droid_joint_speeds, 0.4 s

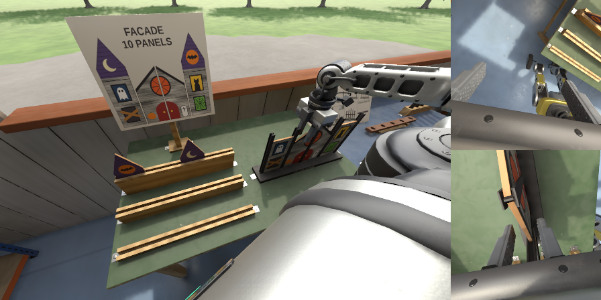R joints 79 108 -89 111 -90 81 -69, 261 -517 189, 0 0 -100, -95 32 0, 33. L joints 154 43 -126 72 -52 116 -157, 401 331 559, 0 0 -100, 0 -100 0, 110. Torso joints 478. Base. Head -37 47. Camera 104 -48 550, 55 -41 -73, -60 -80 0

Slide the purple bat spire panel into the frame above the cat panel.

[0.23, -0.11, 0.46, 0.09, 0.18, 0.64, 0.22, 0.70, 0.00, -0.01, 0.00, -0.01, 0.00, 0.00, 0.00, 0.00, -0.001, 0.000, 0.000, 0.000, 0.00, 0.00]
